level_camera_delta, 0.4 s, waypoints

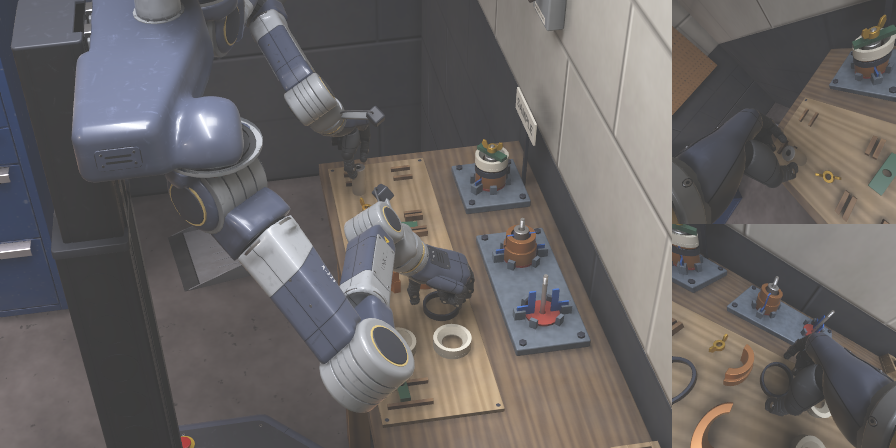R 114 1269 1316, -2 98 19, 99 0 11, 47, tips 15 4 125, 15 89 126, 6 43 74, -10 40 66, -22 39 60. L -15 1234 1632, 8 100 -4, -38 0 -93, 22, tips 15 -21 124, 15 -72 125, 6 -43 74, -10 -40 67, -21 -39 60. Base. Camera 1299, -3 64 76, 100 5 0

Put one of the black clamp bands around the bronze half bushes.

R500513499500501500490t500510500i500490500m500500500r500500500l500500500 L500500500500500500501t500500500i500500500m500500500r500500500l500500500 B500500500
